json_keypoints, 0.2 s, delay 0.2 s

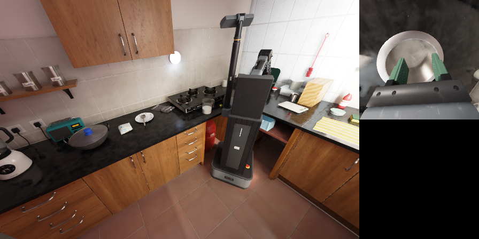R 491 -78 1000, -14 32 -94, 16 94 30, 55. Base. Camera -1222 59 1583, 73 40 -55, 44 -90 -7
{"arm": {"points": [508.3, -116.1, 1112.6, 485.0, -113.0, 989.1, 497.2, -42.6, 1011.3]}, "base": [0.0, 0.0, 0.000]}

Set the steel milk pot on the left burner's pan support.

{"arm": {"points": [523.7, -225.0, 1099.5, 521.8, -204.6, 975.4, 525.6, -137.8, 1008.9]}}
